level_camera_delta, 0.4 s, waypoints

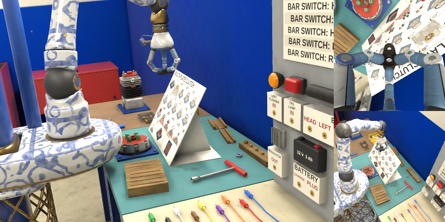R -30 254 1403, 0 100 0, 88 0 47, 23, tips 0 -19 132, 16 9 133, -17 10 132. Base. Camera 1355, -2 28 96, 100 9 0

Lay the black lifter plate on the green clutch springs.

R389621517500492501485t500506497i492495495m508494494 B500500500
